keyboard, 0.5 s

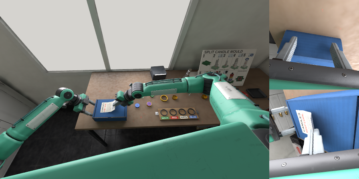R -129 609 346, -71 71 -3, 70 71 2, 0. L -290 660 337, 45 89 1, -3 0 100, 72. Base. Head -12 52. Camera 708, 0 79 61, 100 0 0

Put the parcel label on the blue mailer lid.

R> d1 f6 z16
